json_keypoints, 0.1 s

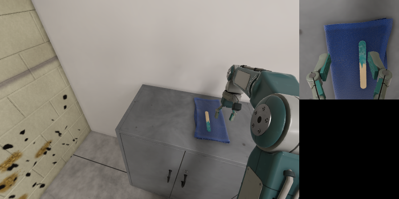R 512 -31 148, -29 -1 -96, -3 100 0, 51. Base. Camera 24 178 612, 73 21 -65, 28 -96 0
{"arm": {"points": [546.3, -30.2, 263.2, 512.9, -66.6, 148.3, 510.5, 4.0, 148.4]}, "base": [0.0, 0.0, 0.000]}

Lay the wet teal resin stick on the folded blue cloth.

{"arm": {"points": [497.1, -43.3, 284.3, 468.7, -81.6, 168.2, 466.8, -7.9, 167.7]}, "base": [-0.2, 0.1, 0.000]}
